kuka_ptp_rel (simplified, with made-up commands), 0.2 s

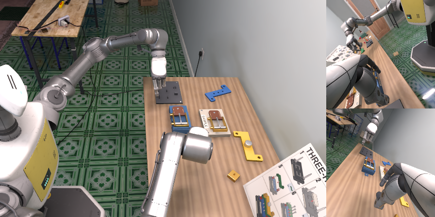R joints 88 46 -57 100 98 -58 1, 652 35 136, 5 16 -98, 29 94 17, 8, tips 17 33 123, 18 68 124, 7 47 80, -11 43 71. L joints 50 86 -17 104 129 -90 -47, 528 391 126, 6 -2 -100, -6 100 -2, 46, tips 12 -8 134, 16 -94 135, 7 -47 80, -11 -43 71. Torso joints 466. Base. Camera 473 -526 870, 8 72 -69, 100 -4 7

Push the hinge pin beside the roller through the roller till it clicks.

END
